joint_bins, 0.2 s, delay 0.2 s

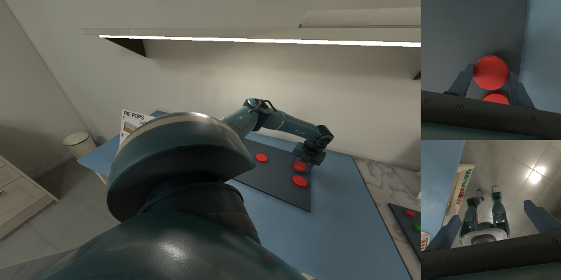R joints 128 41 -92 116 -54 98 -103, 327 -131 403, 0 0 -100, 0 -100 0, 110. L joints 79 44 -101 57 -95 64 -130, 588 414 48, 13 12 -98, 56 -83 -2, 57. Torso joints 480. Base. Head 75 39. Camera 51 83 570, 20 76 -62, 97 -25 0

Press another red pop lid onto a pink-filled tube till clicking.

128 128 128 128 128 128 128 255 134 159 128 160 121 133 143 112 128 128 128 128 128 128
